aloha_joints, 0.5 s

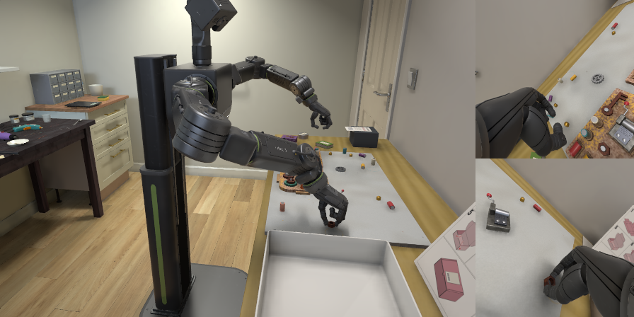R joints 90 74 -115 121 39 -50 71, 475 -304 850, 0 1 -100, 100 -3 0, 6, tips 12 26 104, 13 51 105, 5 37 58, -8 34 51, -17 33 46. L joints 114 75 -123 124 62 -52 50, 481 281 949, 0 0 -100, -99 17 0, 6, tips 15 -26 90, 15 -53 91, 5 -36 62, -9 -34 55, -19 -34 49. Torso joints 692. Base. Camera 348 -1101 1314, -15 93 -35, 99 16 0
[1.998, 1.314, -2.140, 2.168, 1.088, -0.902, 0.866, 0.08, 0.015, -0.026, 0.090, 0.015, -0.053, 0.091, 0.005, -0.036, 0.062, -0.009, -0.034, 0.055, -0.019, -0.034, 0.049, 1.567, 1.297, -2.004, 2.108, 0.680, -0.869, 1.241, 0.07, 0.012, 0.026, 0.104, 0.013, 0.051, 0.105, 0.005, 0.037, 0.058, -0.008, 0.034, 0.051, -0.017, 0.033, 0.046, 0.692, 0.000, 0.000, 0.000]

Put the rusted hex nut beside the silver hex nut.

[1.998, 1.313, -2.141, 2.167, 1.088, -0.901, 0.866, 0.07, 0.015, -0.026, 0.090, 0.015, -0.053, 0.091, 0.005, -0.036, 0.062, -0.009, -0.034, 0.056, -0.018, -0.034, 0.048, 1.614, 1.035, -1.943, 2.268, 0.695, -1.283, 1.650, 0.00, 0.013, 0.037, 0.101, 0.015, 0.038, 0.101, 0.005, 0.037, 0.053, -0.008, 0.034, 0.048, -0.017, 0.033, 0.044, 0.693, 0.000, 0.000, 0.000]
